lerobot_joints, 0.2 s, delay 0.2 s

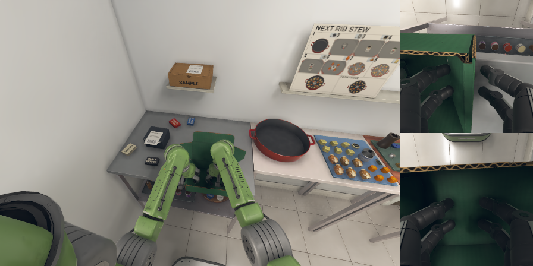R joints -25 -6 64 39 41 -120 -25, 490 -6 18, 1 0 -100, -2 100 0, 35, tips 18 -25 147, 18 26 146, -18 25 146, -18 -25 147. L joints -6 -31 68 67 41 -112 -45, 479 134 32, 21 -10 -97, -1 99 -10, 41, tips 18 27 147, 18 -30 146, -18 -27 147, -18 27 147. Torso joints 784. Base. Camera 107 14 752, 68 12 -72, 18 -98 0
{"right_j1.pos": -25.0, "right_j2.pos": -5.7, "right_j3.pos": 63.8, "right_j4.pos": 39.3, "right_j5.pos": 40.9, "right_j6.pos": -119.9, "right_j7.pos": -25.3, "right_grip.pos": 28, "right_thumb_x.pos": 18.1, "right_thumb_y.pos": -25.3, "right_thumb_z.pos": 146.7, "right_index_x.pos": 18.4, "right_index_y.pos": 26.2, "right_index_z.pos": 146.5, "right_middle_x.pos": -18.4, "right_middle_y.pos": 25.5, "right_middle_z.pos": 146.4, "right_ring_x.pos": -18.4, "right_ring_y.pos": -25.4, "right_ring_z.pos": 146.5, "left_j1.pos": -6.4, "left_j2.pos": -30.8, "left_j3.pos": 68.5, "left_j4.pos": 66.9, "left_j5.pos": 40.9, "left_j6.pos": -112.1, "left_j7.pos": -44.9, "left_grip.pos": 33, "left_thumb_x.pos": 18.3, "left_thumb_y.pos": 27.1, "left_thumb_z.pos": 146.6, "left_index_x.pos": 18.4, "left_index_y.pos": -30.2, "left_index_z.pos": 146.2, "left_middle_x.pos": -18.4, "left_middle_y.pos": -27.0, "left_middle_z.pos": 146.8, "left_ring_x.pos": -18.4, "left_ring_y.pos": 27.0, "left_ring_z.pos": 146.8, "t1.pos": 784.0, "forward.pos": 0.0, "left.pos": 0.0, "turn_left.pos": 0.0}

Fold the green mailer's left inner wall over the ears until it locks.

{"right_j1.pos": -24.8, "right_j2.pos": -5.8, "right_j3.pos": 62.0, "right_j4.pos": 39.4, "right_j5.pos": 39.9, "right_j6.pos": -117.8, "right_j7.pos": -26.4, "right_grip.pos": 44, "right_thumb_x.pos": 17.9, "right_thumb_y.pos": -27.9, "right_thumb_z.pos": 147.0, "right_index_x.pos": 18.4, "right_index_y.pos": 42.7, "right_index_z.pos": 149.5, "right_middle_x.pos": -18.4, "right_middle_y.pos": 25.9, "right_middle_z.pos": 147.1, "right_ring_x.pos": -18.4, "right_ring_y.pos": -30.6, "right_ring_z.pos": 148.5, "left_j1.pos": -5.7, "left_j2.pos": -26.3, "left_j3.pos": 69.7, "left_j4.pos": 59.3, "left_j5.pos": 45.5, "left_j6.pos": -118.4, "left_j7.pos": -41.6, "left_grip.pos": 34, "left_thumb_x.pos": 18.3, "left_thumb_y.pos": 27.8, "left_thumb_z.pos": 146.8, "left_index_x.pos": 18.4, "left_index_y.pos": -31.4, "left_index_z.pos": 146.2, "left_middle_x.pos": -18.4, "left_middle_y.pos": -27.3, "left_middle_z.pos": 146.6, "left_ring_x.pos": -18.4, "left_ring_y.pos": 27.6, "left_ring_z.pos": 146.7, "t1.pos": 783.1, "forward.pos": 0.0, "left.pos": -0.1, "turn_left.pos": 0.0}
